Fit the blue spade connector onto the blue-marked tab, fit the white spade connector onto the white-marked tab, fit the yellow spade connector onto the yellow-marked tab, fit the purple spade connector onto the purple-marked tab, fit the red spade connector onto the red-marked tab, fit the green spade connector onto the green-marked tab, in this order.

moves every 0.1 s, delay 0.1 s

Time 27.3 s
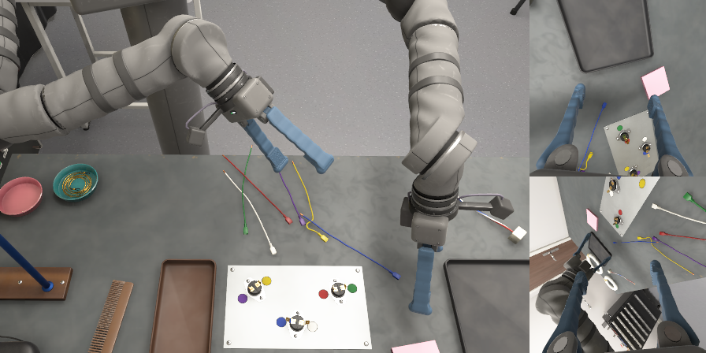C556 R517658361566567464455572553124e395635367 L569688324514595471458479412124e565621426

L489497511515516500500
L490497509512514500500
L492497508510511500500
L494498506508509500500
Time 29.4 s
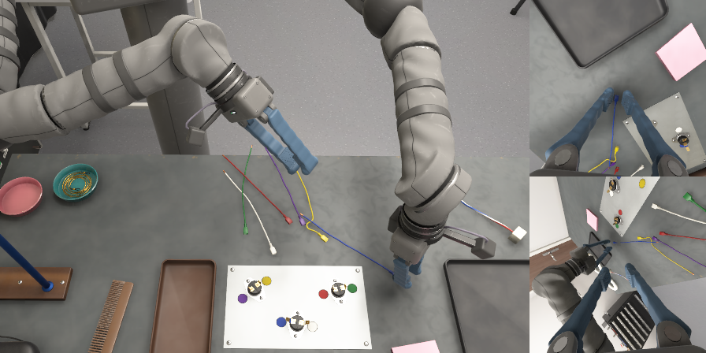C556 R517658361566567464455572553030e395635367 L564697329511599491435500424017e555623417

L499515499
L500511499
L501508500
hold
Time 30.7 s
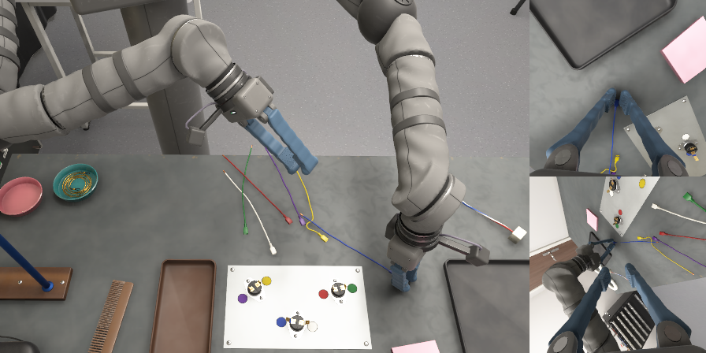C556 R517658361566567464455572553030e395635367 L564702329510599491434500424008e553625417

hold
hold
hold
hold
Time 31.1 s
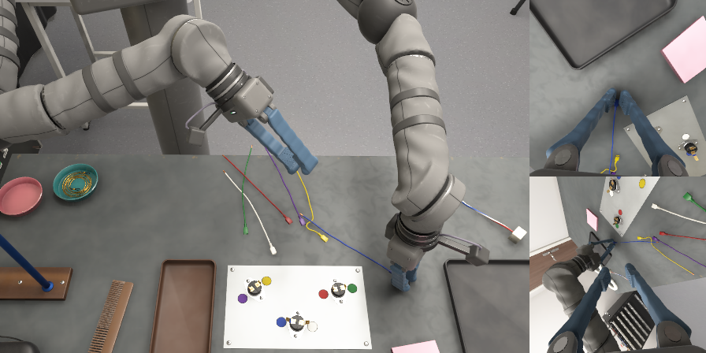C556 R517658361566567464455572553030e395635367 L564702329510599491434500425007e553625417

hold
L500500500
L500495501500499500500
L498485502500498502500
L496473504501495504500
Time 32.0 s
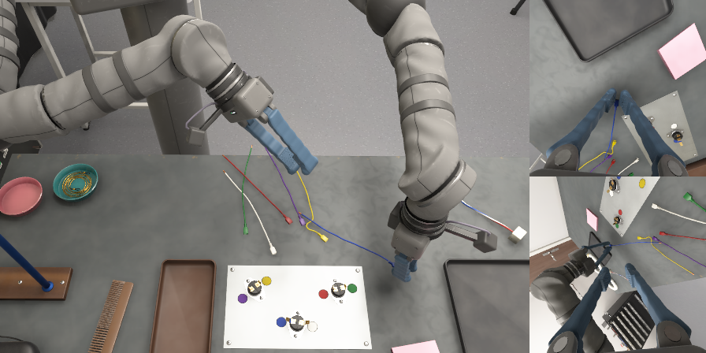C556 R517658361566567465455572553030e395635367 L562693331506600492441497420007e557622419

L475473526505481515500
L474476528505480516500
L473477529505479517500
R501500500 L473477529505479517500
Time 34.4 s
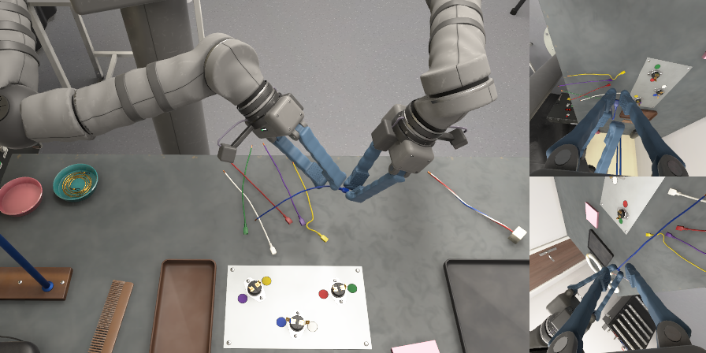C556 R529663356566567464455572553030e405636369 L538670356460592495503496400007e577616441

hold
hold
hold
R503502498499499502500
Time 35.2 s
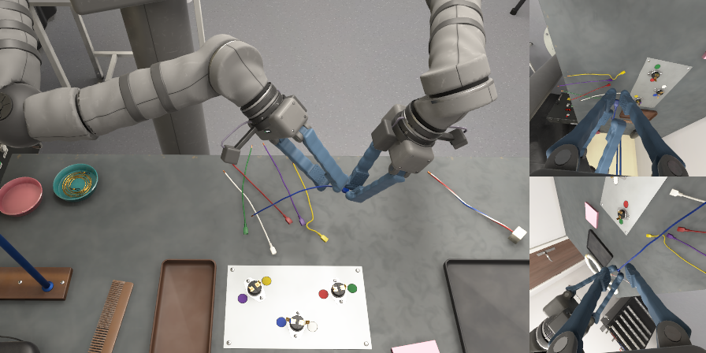C556 R530664356564568464453572552030e407635369 L538670356460592495503496400007e577616441

R507508496
R505505497
hold
hold
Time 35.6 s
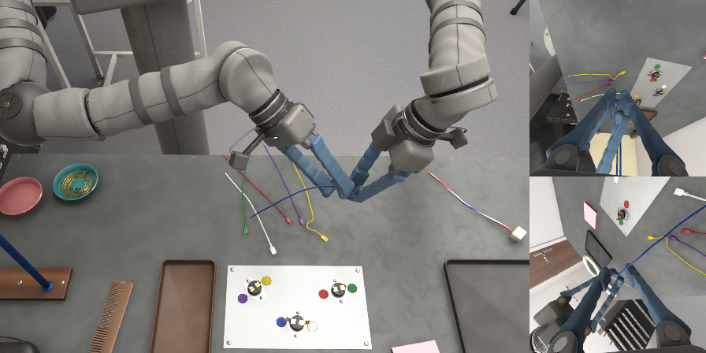C556 R532667354563569464452571551030e409635370 L538670356460592495503496400007e577616441

hold
hold
R500500500500500500470
hold
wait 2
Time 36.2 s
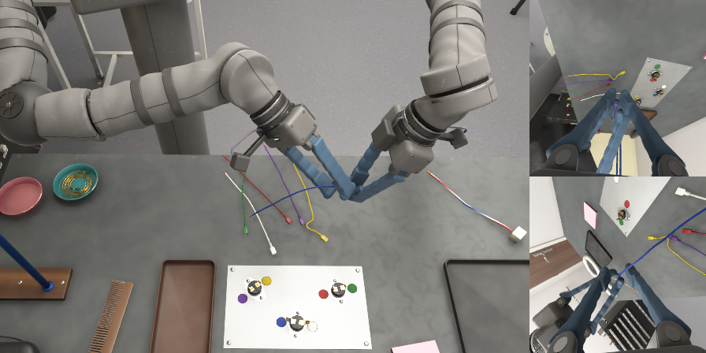C556 R533667354563569464452571551030e409635370 L538670356460592495503495400007e577616441

hold
hold
hold
hold
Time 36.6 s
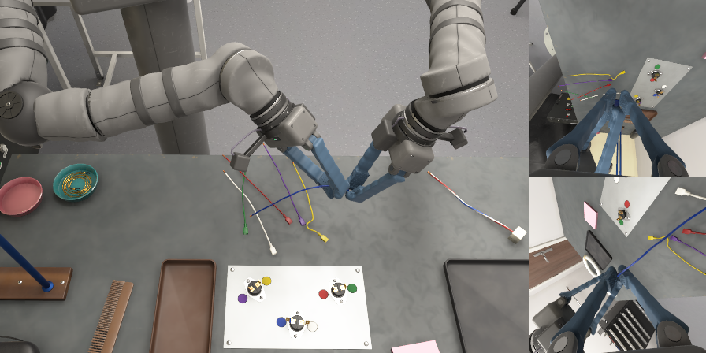C556 R533667354563569464452571551003e409635370 L538670356460592495503496400007e577616441

hold
hold
hold
L500500500500500500510
L501500500500500500509
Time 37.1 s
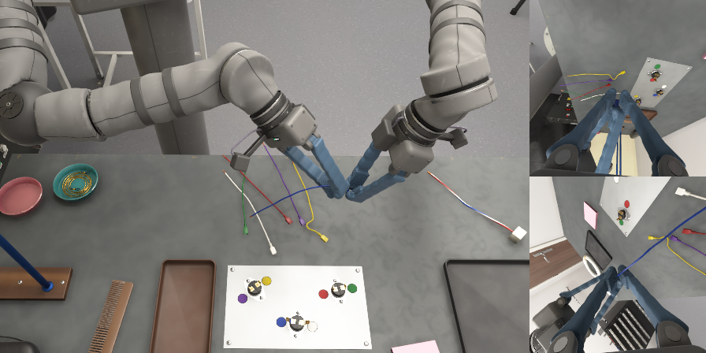C556 R533667354563569464452571551003e409635370 L538670356460592495503496400007e577616441

hold
hold
hold
L500499500
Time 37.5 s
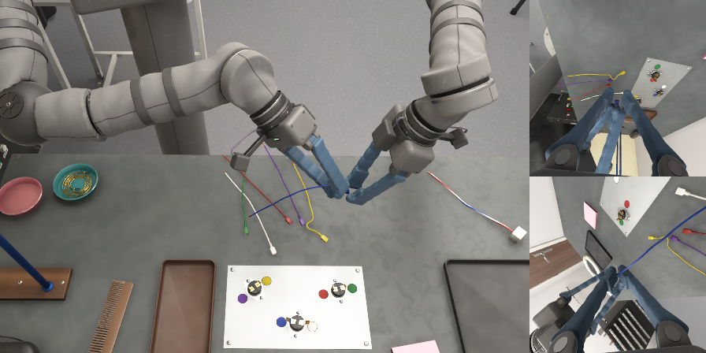C556 R533667354563569464452571551003e409635370 L538670356460592495503496400016e577616441

hold
L502496500
L504493500
R496502494500501501500 L513493497500502498500
R490505486501502502500 L524497494499504497500
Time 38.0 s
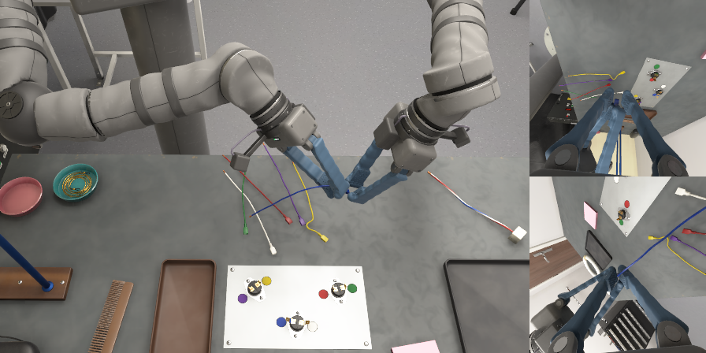C556 R533667354563569464452571551003e409635370 L539668356460592495503495400016e577615441

R480510472501504504500 L537508489499507494500
R470514458502506505500 L547519484498509492500
R463518448503507507500 L548525484498510491500
R458520441503508508500 L541524486498509492500
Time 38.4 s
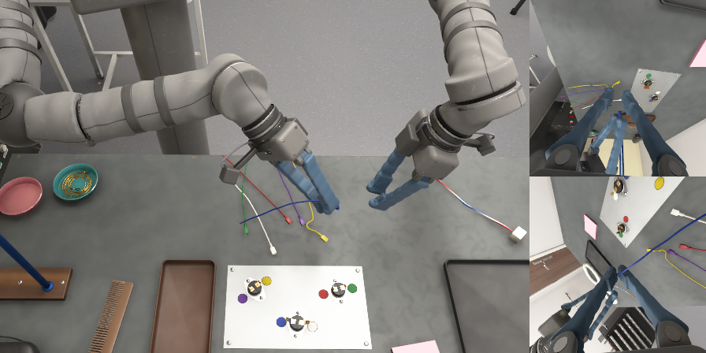C556 R527670346559571462451569554003e406635369 L550671352465594496496494400016e576615439

R457522439503508508500 L529517490
R456522439503509508500 L516510495
R458525442502508507500
R462528448502507506500
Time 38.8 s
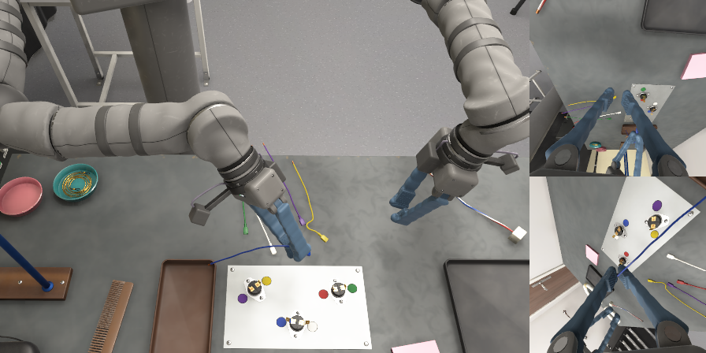C556 R514677327549577460451563561003e400633367 L559676349470595497489493401016e573616434

R468531455502506505500
R475533462501505504500
R485531472501503503500
R496528481500502502500
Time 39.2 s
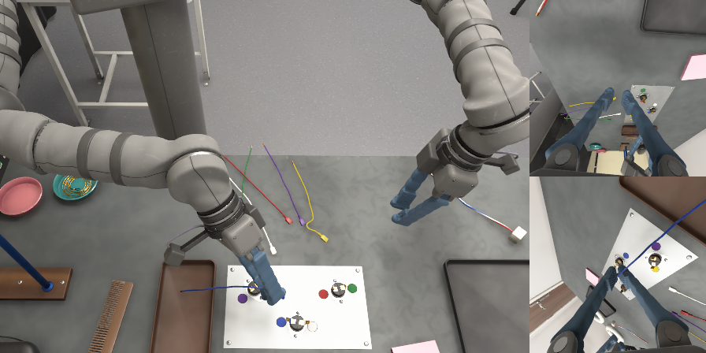C556 R504686314543581459452559565003e397633366 L559676349470595497489493401016e573616434

R504521489
R507515494
R506510498
hold
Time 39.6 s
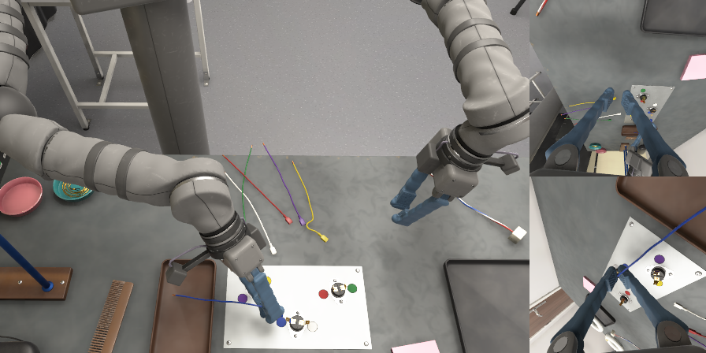C556 R504692310541581459451558566003e400635368 L559676349470595497489493401016e573616434

hold
hold
hold
R500501498
R501502497501499500500
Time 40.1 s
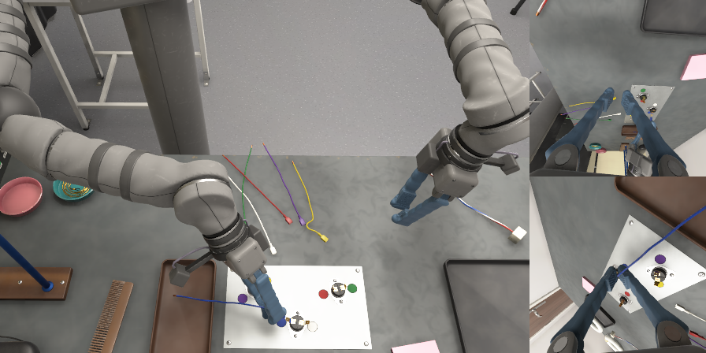C556 R505694310541581459452558565003e401636368 L559676349470595497489493401016e573616434

R501502497
hold
R502501499500499500500
R502502500
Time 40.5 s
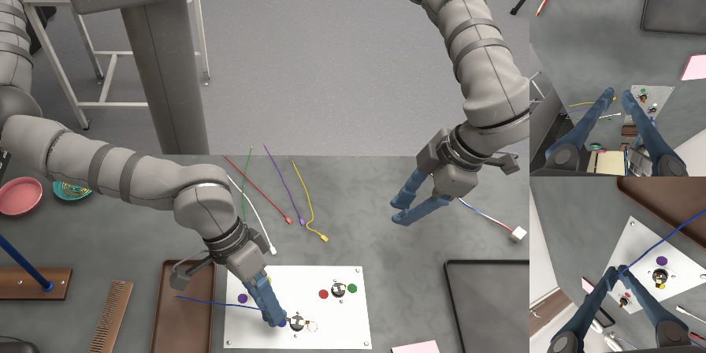C556 R505694309542581460451558566003e401636368 L559676349470595497489493401016e573616434

R503503500
R503503500
R504504500
R505505500
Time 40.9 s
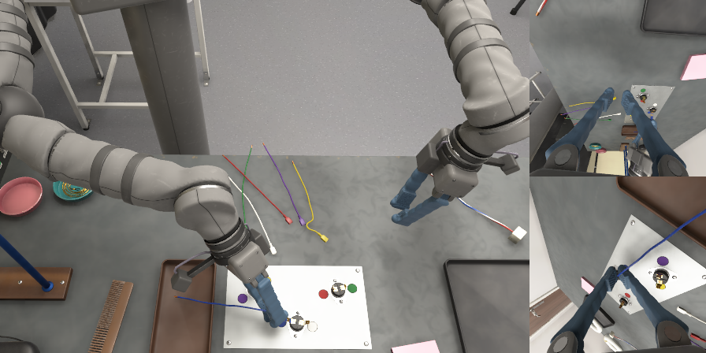C556 R506695309542581460451558565003e402636369 L559676349470595497489493401016e573616434

R508506500
R509508500
R511510500
R513512500 L501501499
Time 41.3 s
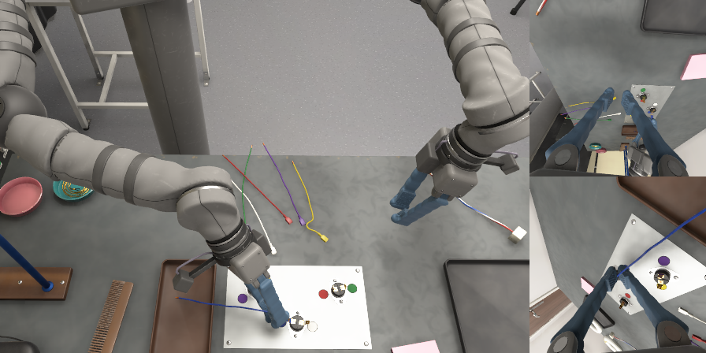C556 R506695309542581459451558565003e403636369 L559676349470595497489493401016e573616434

hold
hold
hold
hold
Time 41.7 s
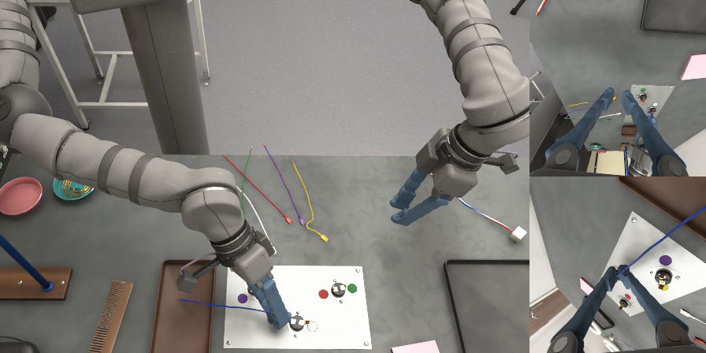C556 R507696309541582459450557565003e405636369 L559676349470595496489493401016e573616434

hold
R510509500
hold
R507507500
R504504500 L501501499
R501502500
R499500500
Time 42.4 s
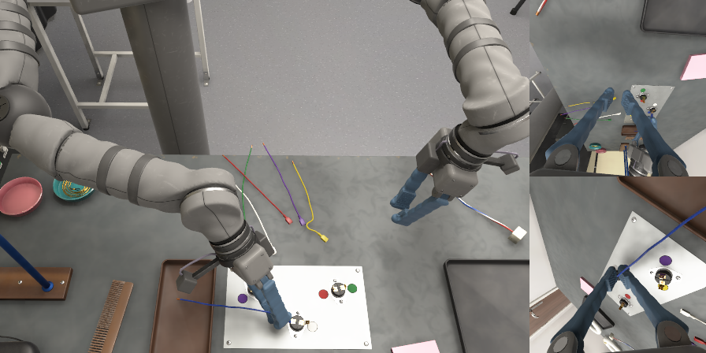C556 R507696309541582459450558565003e405636369 L559676349470595496489493401016e573616434

R499499500
L500500500
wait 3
R498498500500500500510
R498498500500500500509
hold
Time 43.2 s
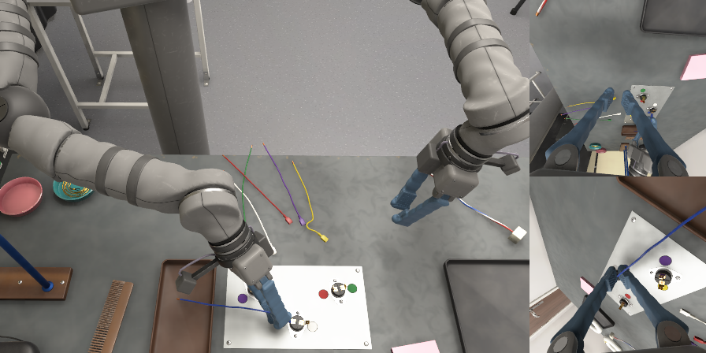C556 R507696309542581460451558565003e404636369 L559676349470595497489493401016e573616434

hold
hold
R499499500
R499499501
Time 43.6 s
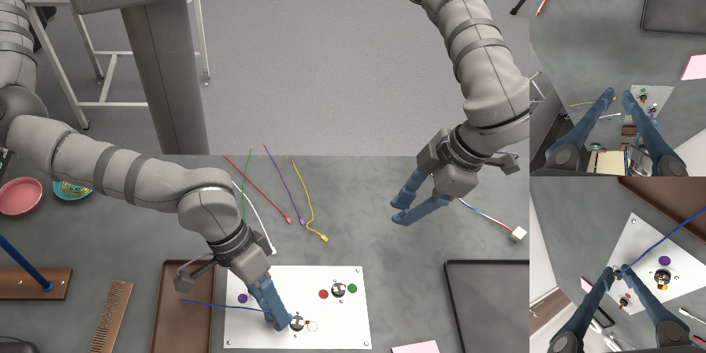C556 R507695309542581460451558565015e403636369 L559676349470595497489493401016e573616434

R497495503 L500500500
R494488505
R491478508
R490471510
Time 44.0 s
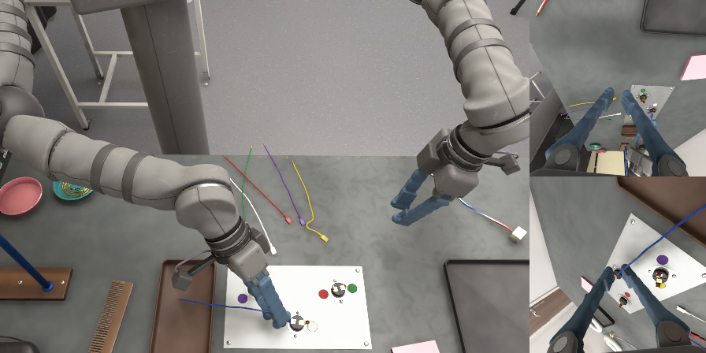C556 R506694310542581460451558565015e402636369 L559676349470595497489493401016e573616434

R490469511
R491474509
R495483505
hold
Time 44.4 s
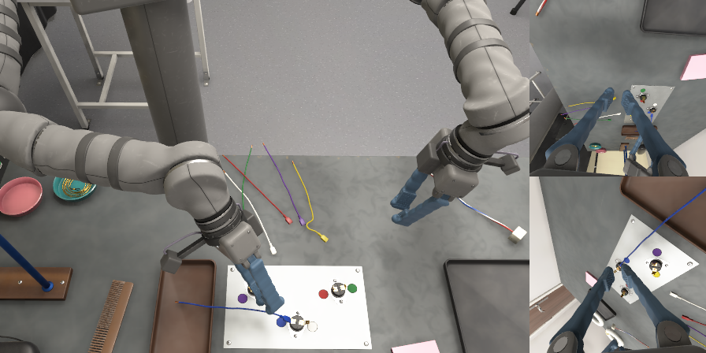C556 R503685313542581459451558565015e397633367 L559676349470595497489493401016e573616434

R499497501
hold
hold
R500500500
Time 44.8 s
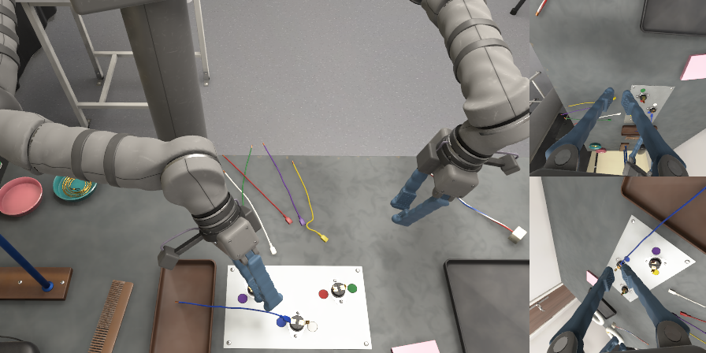C556 R502684313542581460451558565015e396633366 L559676349470595497489493401016e573616434

R501500501500499501503 L499499500499500499520
R501500503500496503503 L497498501496499497500
R501501507499491506503 L494495502492496494500
R502501512499486509503 L490492504488494491500
R502501515499481511503 L486488506484492489500
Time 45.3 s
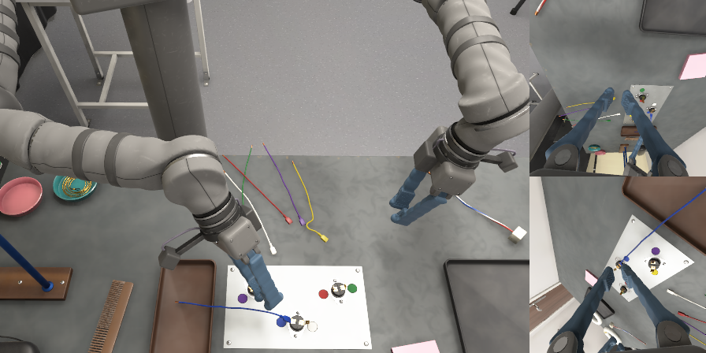C556 R502684314541582461447557563015e396632366 L558676349473596493490490401020e574617437

R503500517499479512500 L484487507482491487500
R502501518499478513500 L482486507480490487500
R502501519499477514500 L482485507480490487500
R502501519499477514500 L482484507480490487500
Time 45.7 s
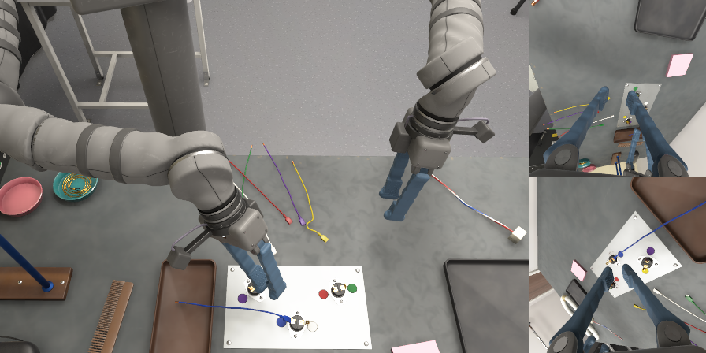C556 R503684318539587468429550550018e399629365 L554672351487596475497474403036e581617448

R503501519500477514500 L482484507480490487500
R502501518500477514500 L481484507480490486500
R502501517500477514500 L481484507480490486500
R502501518499477514500 L481484507480491486500
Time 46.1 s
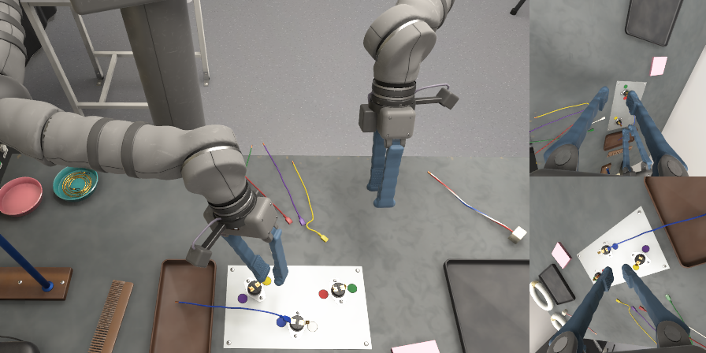C556 R504684324532592476413539530018e403626365 L549668353504589454502454411036e584617457

R502501518499477514500 L482483507479491486500
R502501519499477514500 L483484508480491486500
R501500518499477513500 L482483508480490486500
R501501518499477513500 L484484507482491488500
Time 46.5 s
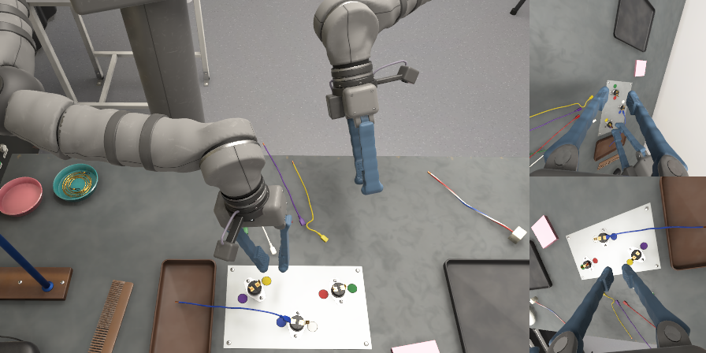C556 R505685330524596482404525508018e409623366 L544663355522575438502436423036e584620458

R501502517499477514500 L487487505485492490500
R502507519499477514500 L491490503489495493500
R502515519499479513500 L495494502
R502521519499482511500
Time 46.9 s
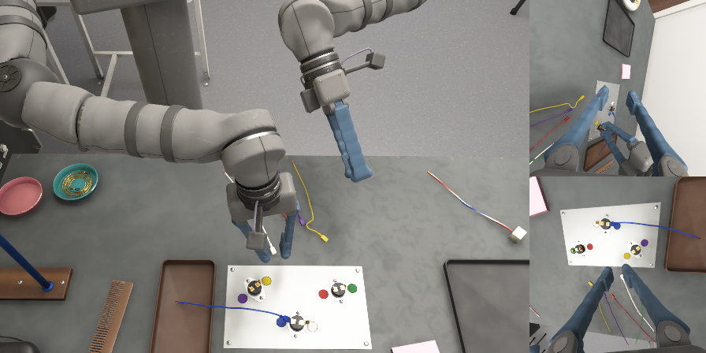C556 R505685335514598486402511483018e416621368 L539659357536561429500424435036e581625455

R502524516500486509500 Le500498498
R502520512500490506500
R501513507
hold
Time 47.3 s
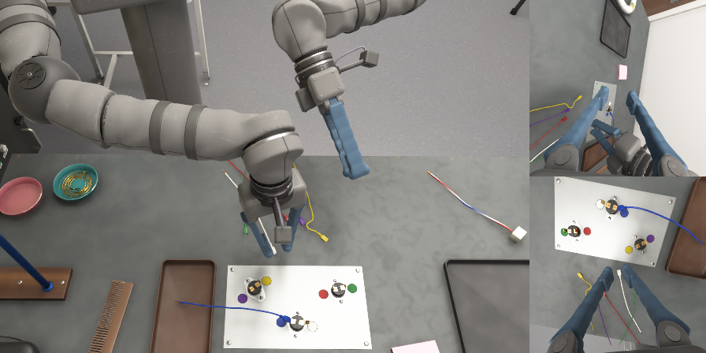C556 R506692340506599487406501467018e422623371 L539658357537558428499422437036e581625454

hold
hold
hold
R500505500
R500510499
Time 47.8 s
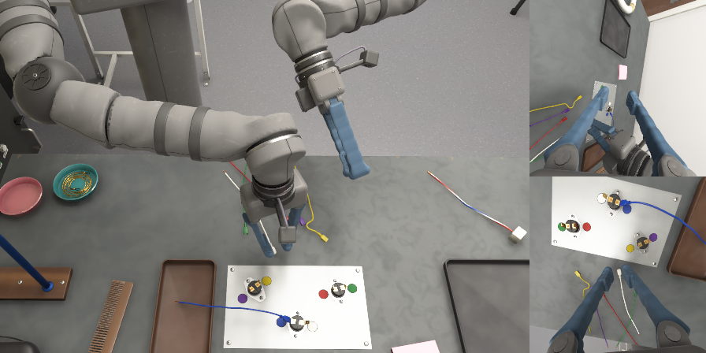C556 R506693341505599487407500464018e422624371 L539658357537558428499422437036e581625454

R500517499
R501521499
R501521500
R500519499
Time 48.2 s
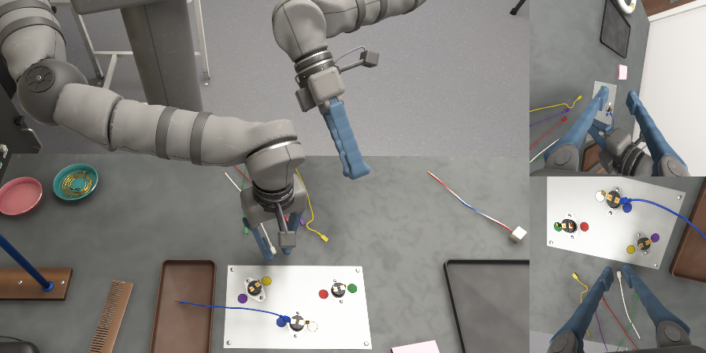C556 R506697341505599487407500465018e423626372 L539658357537558428499422437036e581625454

R500514499
R500511500
R500507500
hold
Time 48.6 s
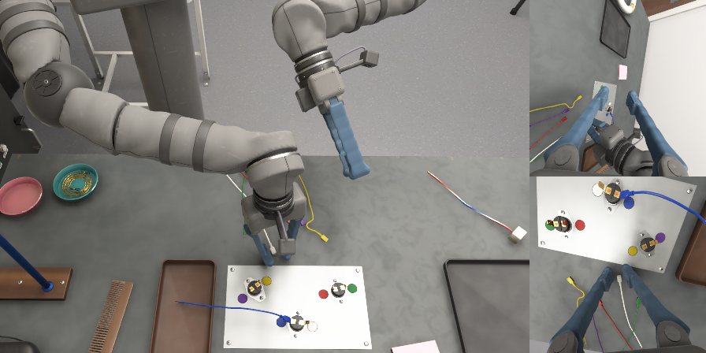C556 R506702341505599487407500464018e424628373 L539658357537558428499422437036e581625454

R500504500499500500497
R500504500499500500491
R500504500500500500491
R500504500500500500491
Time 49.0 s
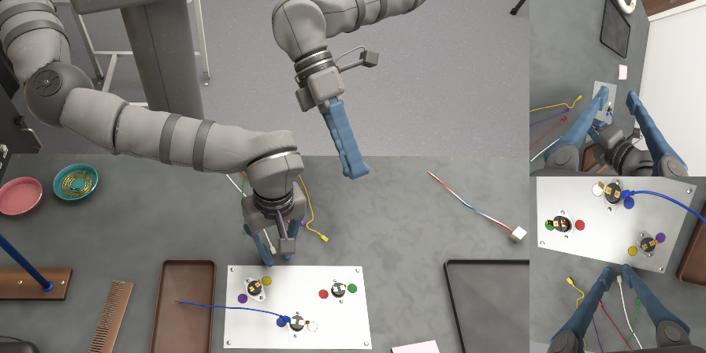C556 R506702341505599486407500464018e423629373 L539658358537558428499422437036e581625454

hold
R499504500500500500489
hold
hold
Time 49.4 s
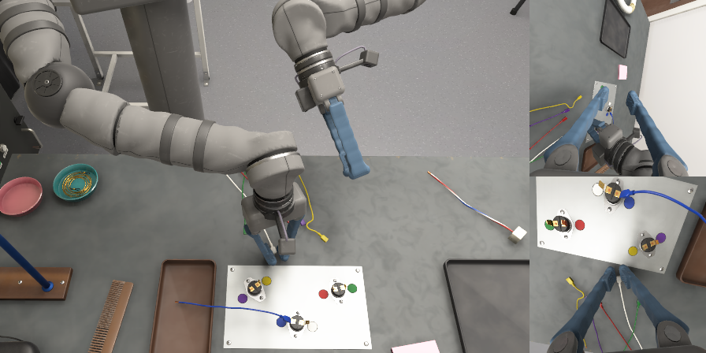C556 R506702341505599487407500464008e424629373 L539658358537558428499422437036e581625454

hold
R500503500
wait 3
R500500499
R501497497
R504493488
R507488477
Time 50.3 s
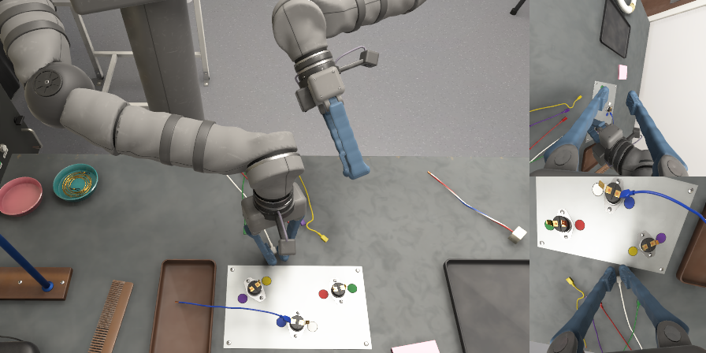C556 R506702340505599487407500464007e424629373 L539658357537558428499422437036e581625454

R510481467501502499500
R510476464501504498500
R504467472504509497500
R497462485506514496500
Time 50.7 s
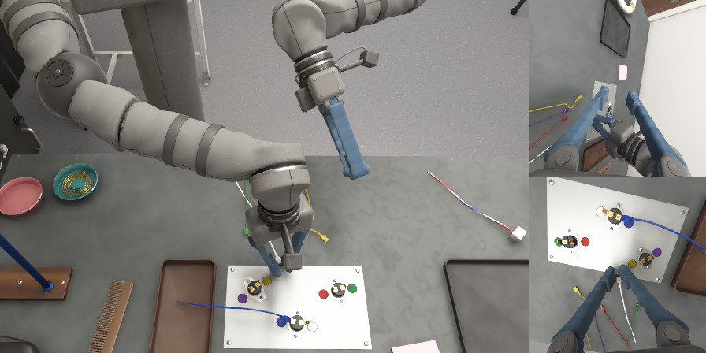C556 R508698332505599488406501466007e430624375 L539658357537558428499422437036e581625454

R490464496509519494500
R486471504511521494500e472490481 L499500500
R484478508512522493500 L492501499
R483482510513523494500 L483501498
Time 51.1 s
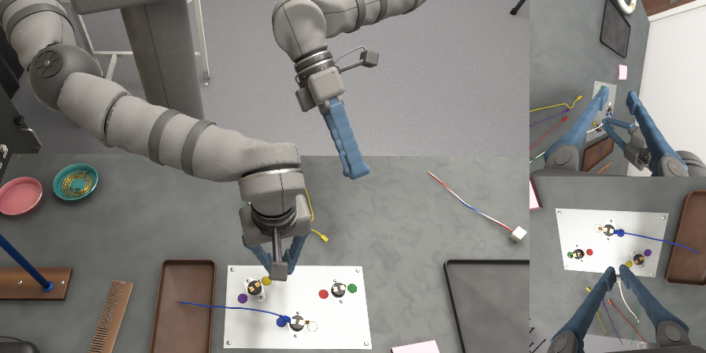C556 R507687329509599494402508482007e427620373 L539658357537558428499422437036e581625454

R482484510513523494500 L467502496
R482485510513523494500 L453502494
R482485510513523493500 L441502493
R483485510513523493500 L435502492
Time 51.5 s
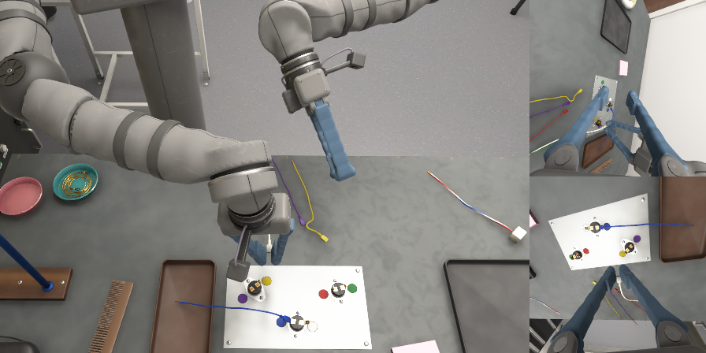C556 R502682332516599503402516508007e417619367 L531658357537558428499422437036e577628448

R483484510513523493500 L432503492e450525446
R483484510513522493500 L432503492e446525449
R483484510512522493500 L433503491e443524453
R482485510512522493500 L436503491e442524459
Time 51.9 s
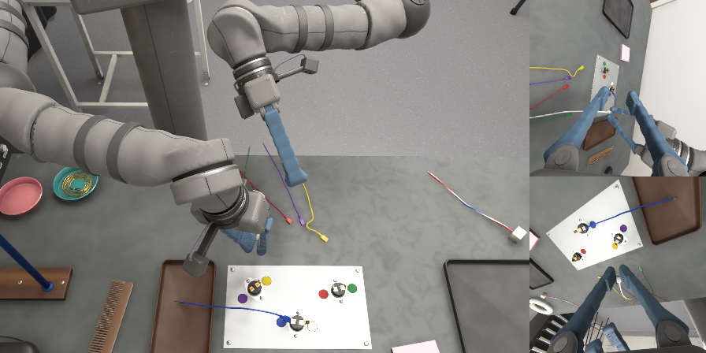C556 R497677335525596511408520534007e405620364 L511659354537558428499423437036e563636432

R483485510512522493500 L447505488e451518468
R483486509512522494500 L461508487e464510477
R486487508511519495500 L479509487
R490490506509514496500 L492509488
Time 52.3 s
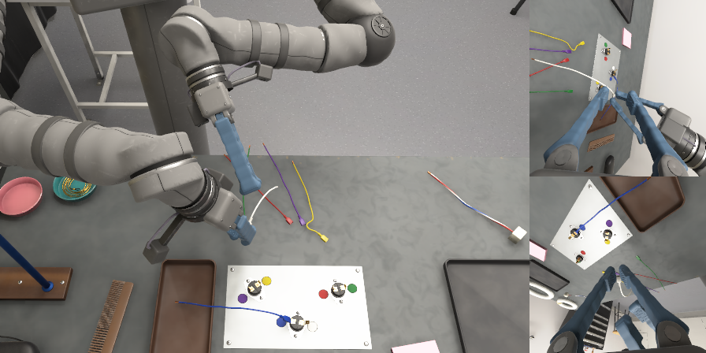C556 R491673338535592515420521557007e393622362 L494661351538558428499423437036e547642421

R494494504506509497500
R497497502
hold
hold
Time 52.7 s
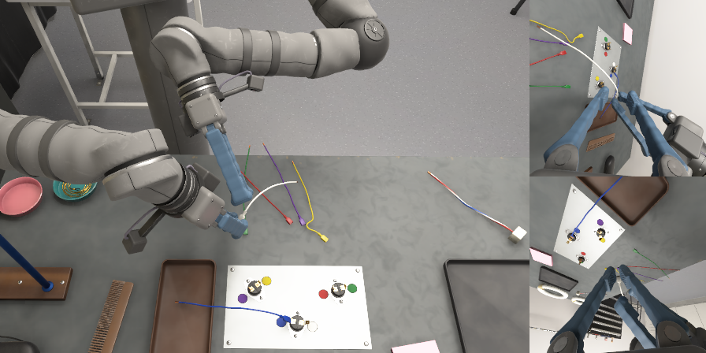C556 R489670339541590517429519568007e386622362 L492663348538558428499422437036e545641419

hold
hold
hold
hold
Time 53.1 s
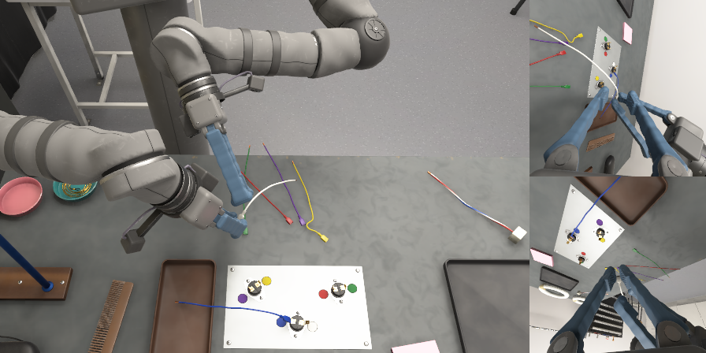C556 R488670340541589517430519568007e386622362 L492663348537558428499422437036e546641419

hold
hold
hold
hold
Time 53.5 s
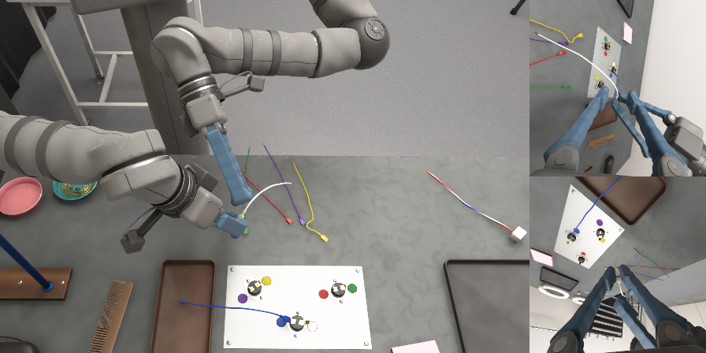C556 R488670339541589517430519568007e386622362 L492663348537558428499422437036e546641419

hold
hold
hold
hold
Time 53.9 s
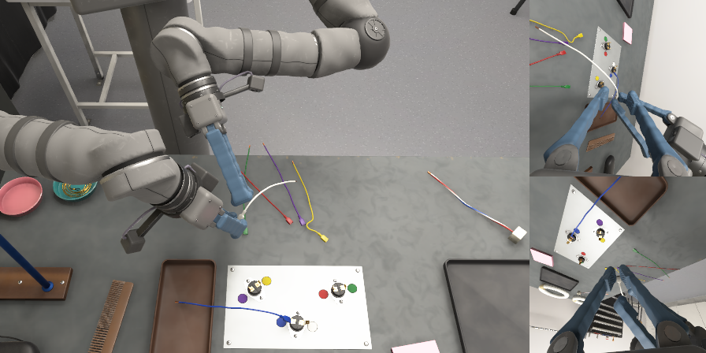C556 R488670339541589517430519568007e386622362 L492663348537558428499422437036e546641419

hold
L502503497499500501500
L504505494498500501500
L506508491498500502500
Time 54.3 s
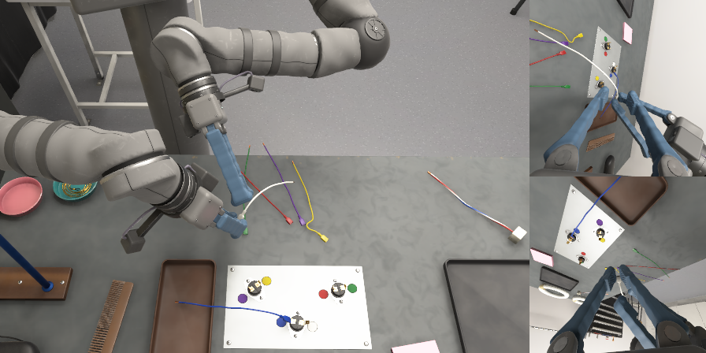C556 R488670339541589517430519568007e386622362 L492663348537558428499422437036e546641419

L507509489
L506508490499500501500
L505507491
hold
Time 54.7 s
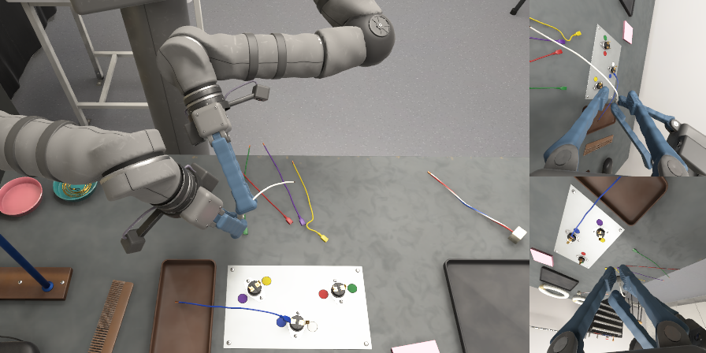C556 R489670339541589517430519568007e386622362 L494665345537557427501421438036e548640420

hold
hold
hold
hold
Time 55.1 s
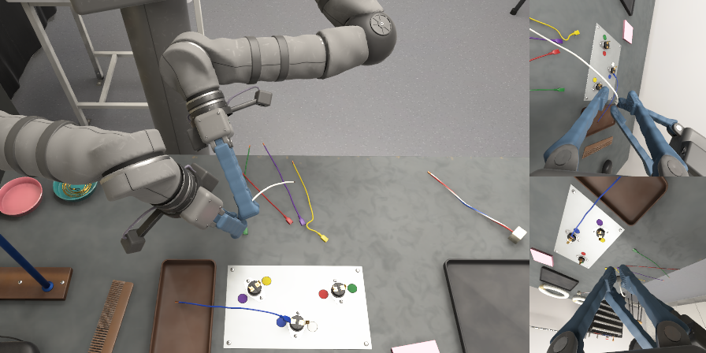C556 R489670339541589517430519568007e386622362 L494666344536557427501421439036e548639420

L500500500500500500464
hold
hold
hold
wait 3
